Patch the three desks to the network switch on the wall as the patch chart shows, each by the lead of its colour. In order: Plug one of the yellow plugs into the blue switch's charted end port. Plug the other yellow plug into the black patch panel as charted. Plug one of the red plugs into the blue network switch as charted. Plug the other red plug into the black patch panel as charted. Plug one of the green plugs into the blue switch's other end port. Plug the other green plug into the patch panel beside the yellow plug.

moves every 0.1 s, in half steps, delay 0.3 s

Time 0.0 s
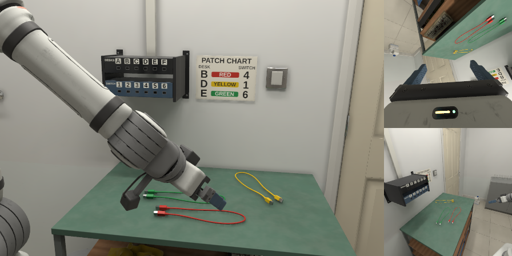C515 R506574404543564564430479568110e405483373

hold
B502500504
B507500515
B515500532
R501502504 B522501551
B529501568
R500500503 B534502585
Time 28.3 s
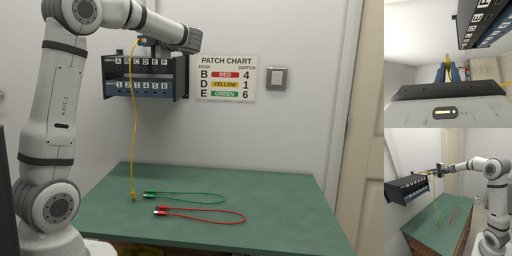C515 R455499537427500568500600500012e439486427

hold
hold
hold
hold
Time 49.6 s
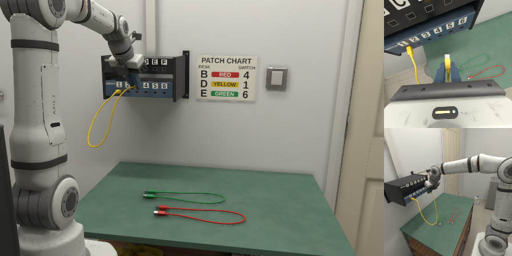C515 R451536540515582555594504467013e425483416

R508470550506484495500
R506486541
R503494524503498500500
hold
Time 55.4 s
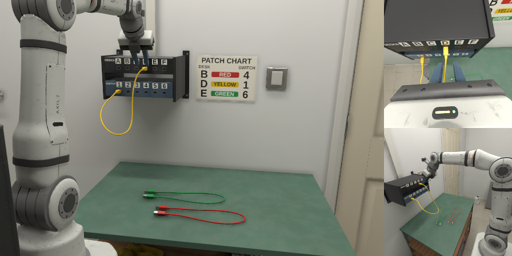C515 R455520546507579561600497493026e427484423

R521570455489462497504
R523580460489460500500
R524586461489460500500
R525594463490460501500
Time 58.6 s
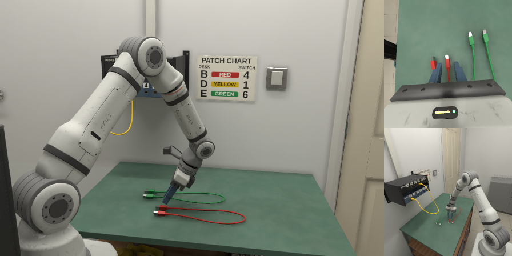C515 R479633505449586504508500600030e469510459

hold
hold
hold
R500504500
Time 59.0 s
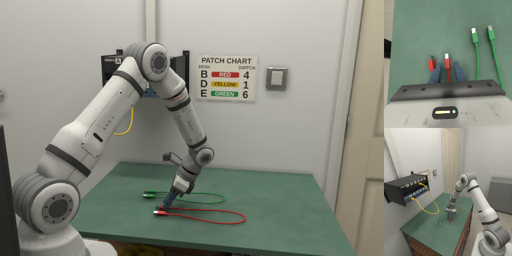C515 R479638505448586503507500600030e471513462

R500508500
R497512500
R497510500501500499500
hold
R500502500
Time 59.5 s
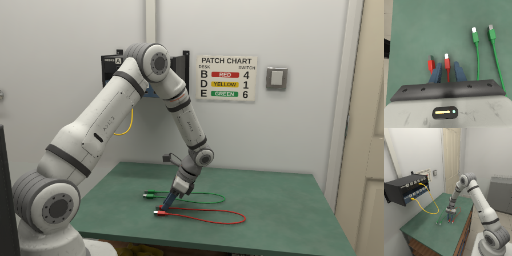C515 R478639505448586503507500600030e472514462

hold
R500500500500500500470
hold
hold
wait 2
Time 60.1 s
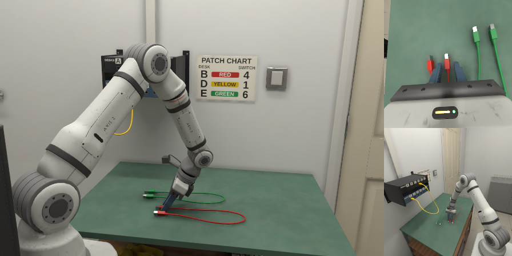C515 R478640505449586504507500600029e472514463

hold
hold
hold
hold
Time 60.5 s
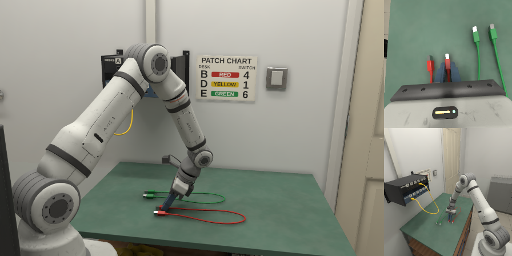C515 R478640505449586504507500600012e472514463

hold
R501480499499502501500
R500454497497506506500
R502426493495514510500
R502412487491522514500
R502408482488526519500
R501410480486528524500
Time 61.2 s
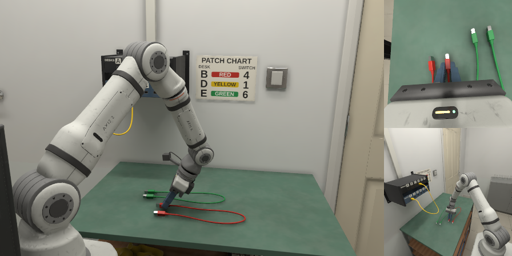C515 R478634505447585504510501600012e470510459

R501414480486530524500
R501416480486530524500
R499416479486528526500
R501418477486526526500
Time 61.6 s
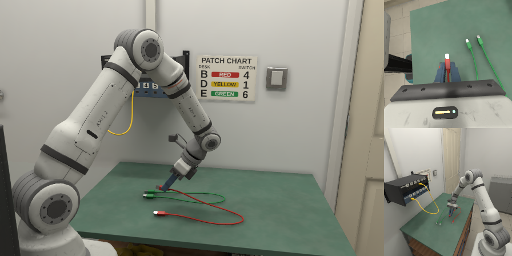C515 R479616501437577509527512595012e468503450

R501418477486526526500
R499416476486526526500
R501416475486526529500
R502414476486524529500
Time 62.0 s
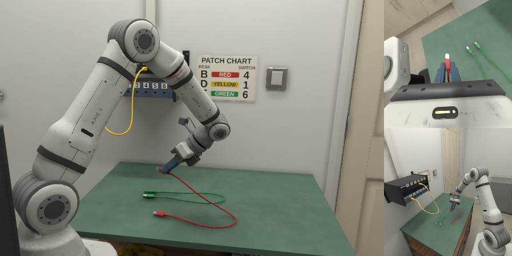C515 R479599497427567515542526587012e466499442

R502412476486524529500
R501408475486522529500
R499404473486522529500
R498402474485522531500
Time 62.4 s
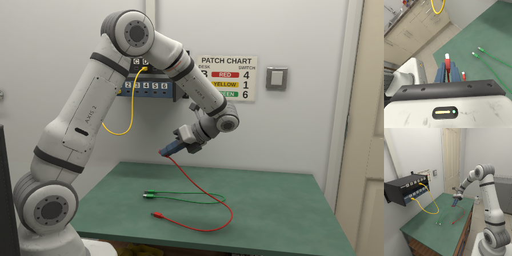C515 R479581492419554524550543575012e463495435

R495400483483524529500
R492404497485524528500
R491420522488524528500
R489442546489524529500
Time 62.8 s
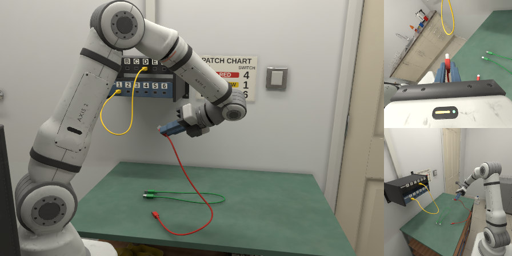C515 R479562487414539532551561561012e458491428

R482466572488522531500
R472482590485520531500
R464494596482520531500
R460498598481518529500
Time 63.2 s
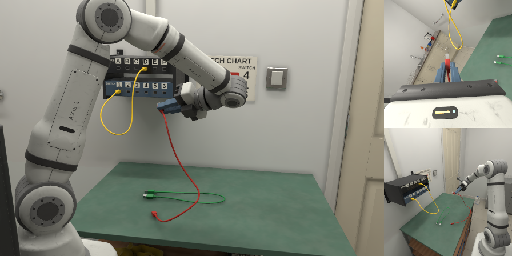C515 R477547492414526544546576546012e455490427

R457502595479518530500
R456504596479516530500
R456506593478516529500
R456506593478514529500
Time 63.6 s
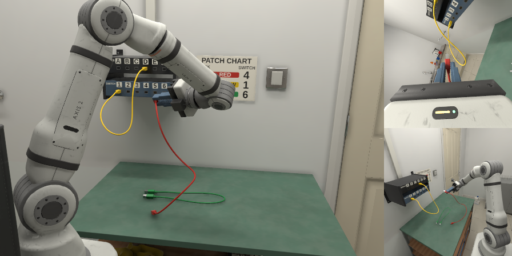C515 R469545512416514552533589531012e454491433

R456506593478512529500
R462506594478512526500
R469508587481510521500
R476506574487508515500
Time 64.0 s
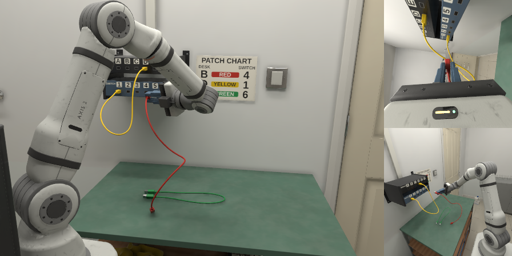C515 R460546530419505559515598514012e453493441

R487506559493504510500
R496504545497502506500
R499502525
hold
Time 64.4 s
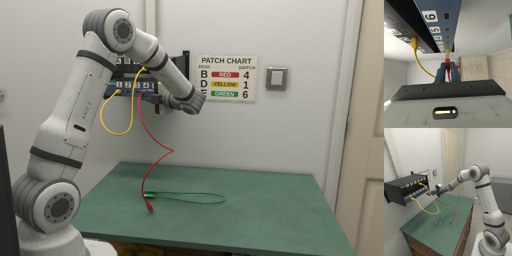C515 R454547547422501563502600501012e453496449

hold
hold
R500500500499500501500
hold
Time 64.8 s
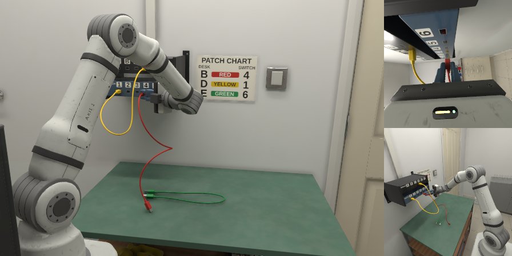C515 R454547552423500563500600501012e453497451

hold
hold
hold
hold
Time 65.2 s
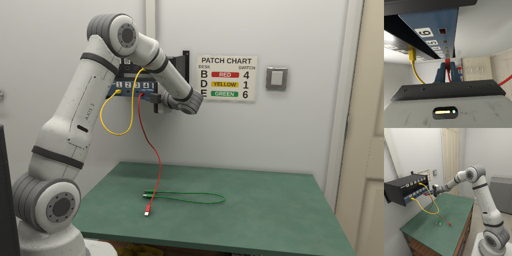C515 R454547552423500563500600500012e453497451

hold
hold
hold
hold
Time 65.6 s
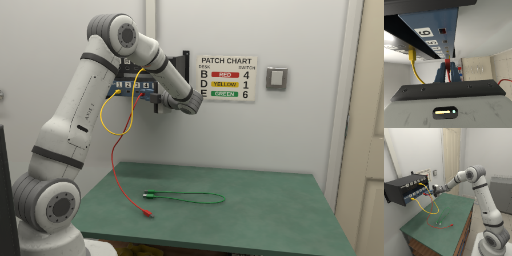C515 R454547552423500563500600500012e453497451

hold
hold
hold
hold
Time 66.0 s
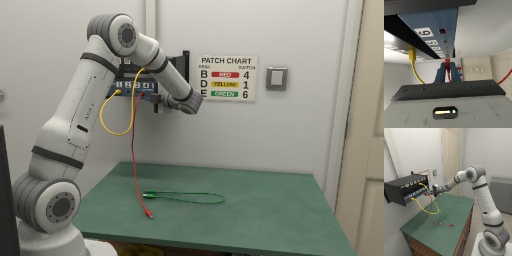C515 R454547552423500563500600500012e453497451

hold
hold
hold
hold
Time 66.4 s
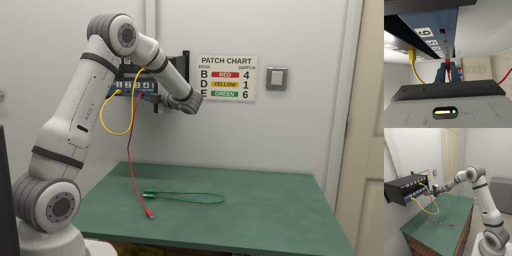C515 R454547552423500563500600500012e453497451

hold
hold
R504498510
R506498521500502497500
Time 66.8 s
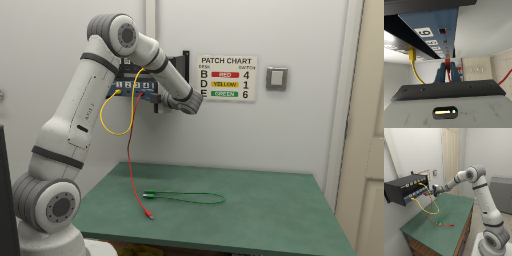C515 R454547552423500563500600500012e453497451

R505500523
R501500516
R500498511
R500498511
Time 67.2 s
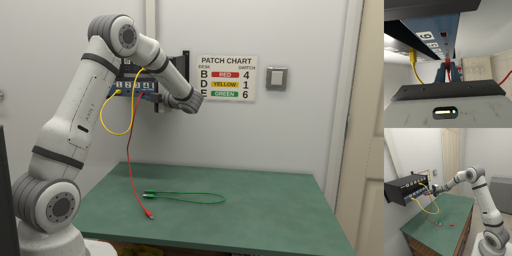C515 R454547554423500563500600500012e454498452

R500500514
R498500513
R498500513
hold
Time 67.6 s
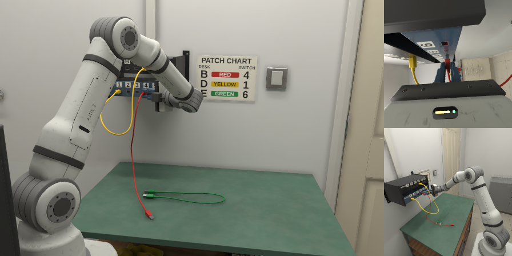C515 R455547557423501564501600500012e454499454

hold
hold
R500500511
R501500518
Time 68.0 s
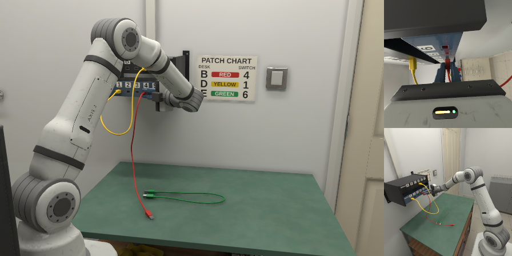C515 R455547558423501564501600500012e455500454

R503500524
R503500527
R502500528
R503500524
R502500526501508501500
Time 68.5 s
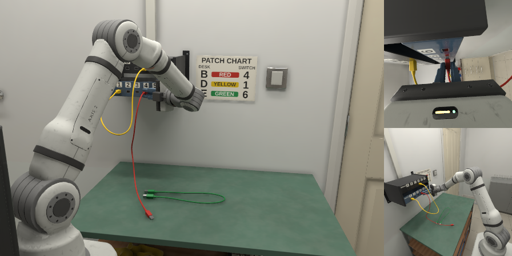C515 R455547559422501562501600500012e455501456

R501504507500500500500
hold
hold
hold
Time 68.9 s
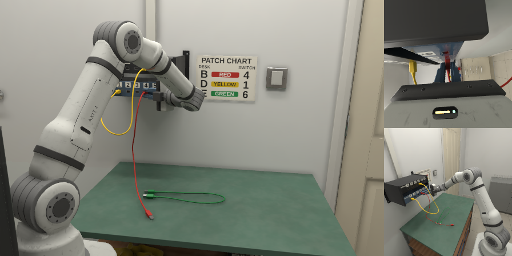C515 R455547559422501562501600500012e456501456

hold
R500504506499506501500
R498504504497508503500
hold
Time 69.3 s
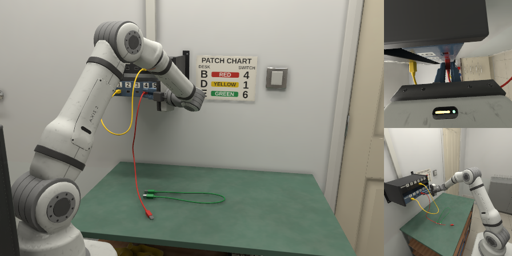C515 R455547559421501562501600500012e456501456

R499502501
R499502501497502500500
hold
hold
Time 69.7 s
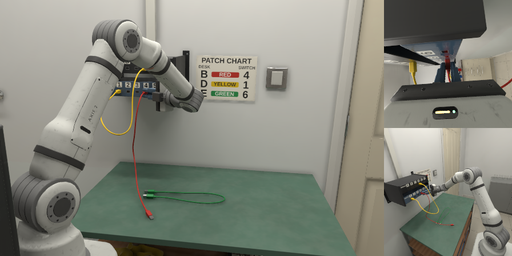C515 R455547559423500564500600500012e455500455

R498504504
R500504506497502500514
hold
hold
R498500504500500500500
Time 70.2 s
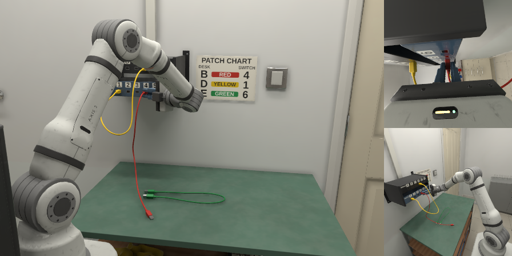C515 R455547559423500564500600500012e455500455

R501498499
R509498492
R519500482
R529498464496502498500
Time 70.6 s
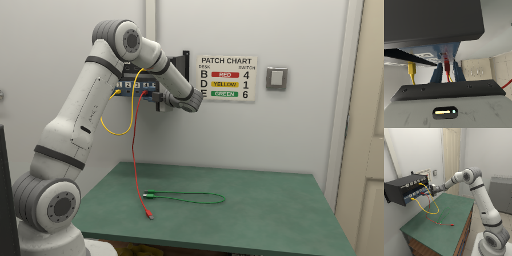C515 R455547560423500564500600499026e455500456

R536498450492504494500
R534498443482508489500
R527500444472510485500
R519504453468512483500
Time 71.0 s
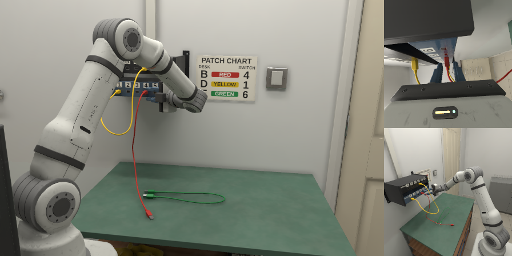C515 R460547554424503565502600497026e456499451

R511508459467514482500
R508514465467516482500
R505514465467516482523
R505516465468518483500
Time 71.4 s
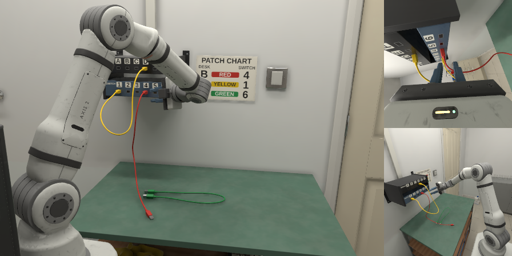C515 R465548544432525569511596476026e450492441

R505520465468518483500
R504522463469520482500
R504522463471520483500
R504524461471522483500
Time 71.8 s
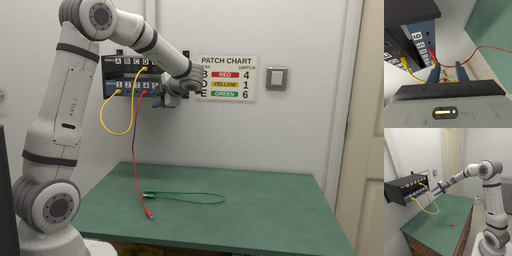C515 R466552537445548568517587453046e443488432

R504528461471522483500
R503530459471522483500
R502534455471522483500
R502538452471522483500
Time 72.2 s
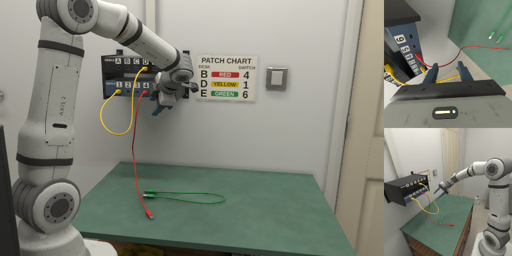C515 R467557529461567563518573434049e435485424

R499540449471522483500
R496546449471522483500
R493550446471522481500
R492552445472522479500
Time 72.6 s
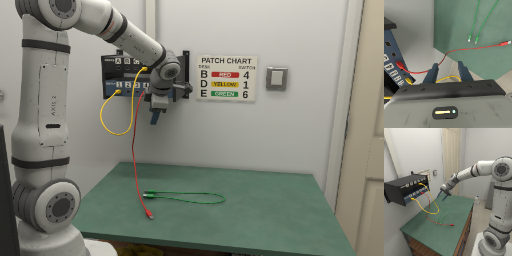C515 R467564519479582553514556418049e429484417

R492554442472522479500
R491558443474520478500
R489558444475518479500
R489556447477516478500
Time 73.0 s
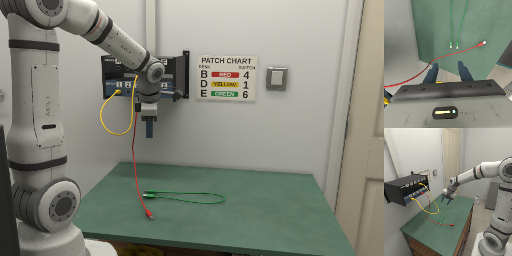C515 R466573510496592540507540409049e426483413

R490554452480514478500
R489554456482510478500
R487554460485510478500
R488552464485510478500
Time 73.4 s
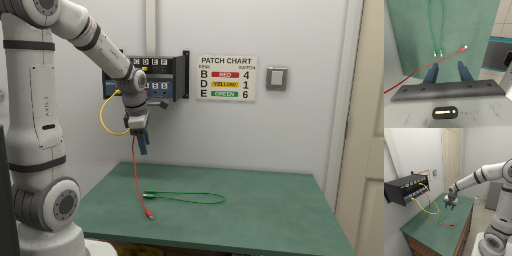C515 R463587498516596522500522402049e424483411

R490552469488508478500
R490552474488508478500
R489552480488510478500
R492554488488512478500
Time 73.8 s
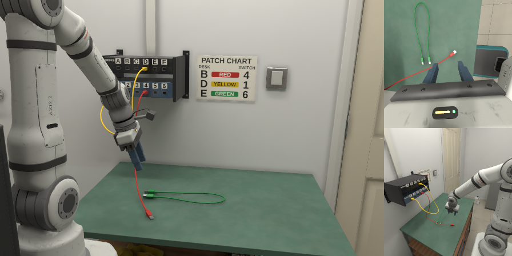C515 R461598490532594511497513401049e424483414

R495558494489512480500
R497566503488516478500
R500570511488518478500
R505570523489516480500
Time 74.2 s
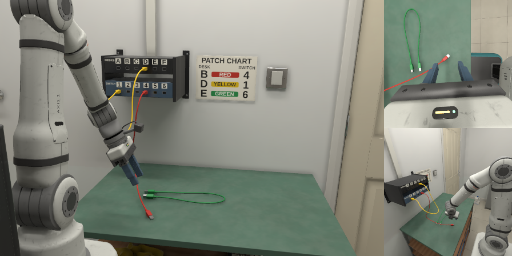C515 R459609488546589500491505401049e425485428

R508562529493514484500
R510546529496510490500
R508532526
R505516514499502499500
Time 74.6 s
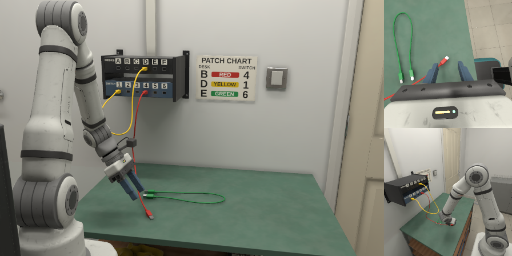C515 R460623491557581488479500402049e425494454

hold
R500500500
hold
R500502500501498501497
